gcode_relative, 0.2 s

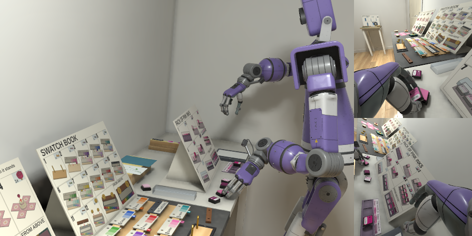R 369 -240 243, 0 0 -100, 71 70 0, 42, tips 16 19 124, 24 75 125, 6 76 125, -10 40 66. L 275 197 22, 53 0 -85, 1 -100 0, 31, tips 15 -24 124, 24 -70 125, 6 -71 125, -10 -40 66. Base. Camera 19 1800 625, 28 -94 -21, -95 -30 8

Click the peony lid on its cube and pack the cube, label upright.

T1 G91 G1 X0.0 Y0.0 Z0.0 A0.0 B0.0 C0.0 S42.0
T2 G91 G1 X0.0 Y0.0 Z0.0 A0.0 B0.0 C0.0 S12.8
T2 M100 (thumb) 2.7 -25.4 -9.9
T2 M100 (index) -2.0 12.1 -4.2
T2 M100 (middle) -1.0 11.3 -5.1
T2 M100 (ring) 0.0 -0.5 -1.9
